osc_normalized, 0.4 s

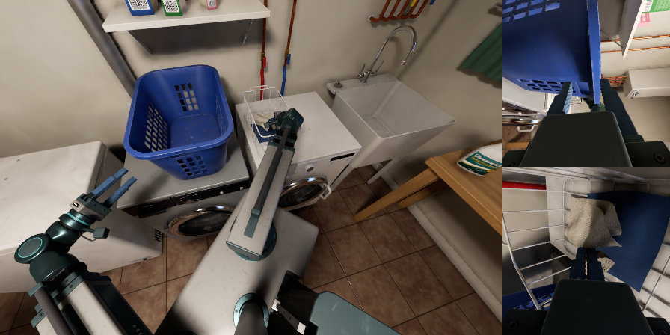R 254 -727 95, 58 -48 -66, -46 47 -75, 3. L 471 -106 244, 4 -100 -3, 1 -3 100, 40. Camera -4 -63 702, 28 -49 -83, -87 -50 0

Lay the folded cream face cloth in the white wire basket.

[-0.125, 0.114, -0.176, 0.427, 0.072, 0.096, 1.00, 0.000, 0.000, 0.000, 0.000, 0.000, 0.000, 0.01]
